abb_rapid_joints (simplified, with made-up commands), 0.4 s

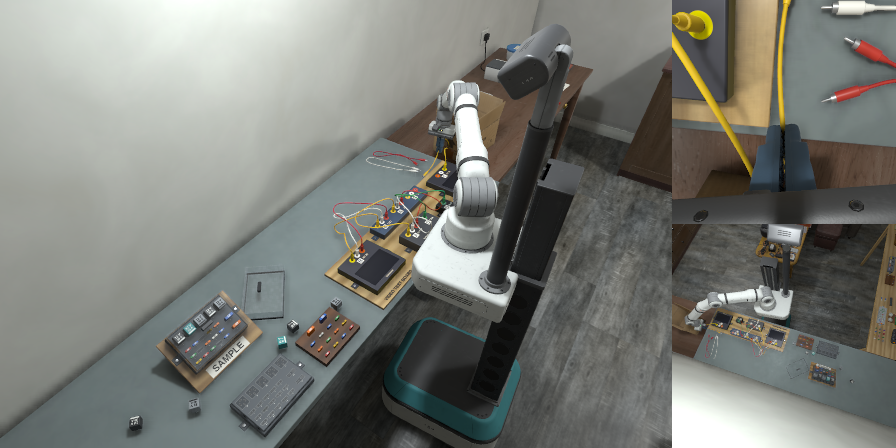R joints 62 68 59 2 57 23, 385 -607 71, 0 7 -100, 100 6 0, 2. Torso joints 599. Base. Camera -178 1125 1279, 40 -61 -68, -85 -52 -4
MoveAbsJ [62.4,67.7,59.1,2.0,57.1,23.1], v10, fine, tool0;
g_MoveTo 1.7;
Set_torso [598.8];
Set_base [0.0,0.0,0.0];

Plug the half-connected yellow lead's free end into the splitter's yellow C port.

MoveAbsJ [59.2,58.9,70.7,2.3,54.6,23.3], v200, fine, tool0;
g_MoveTo 0.4;
Set_base [0.1,0.0,0.0];
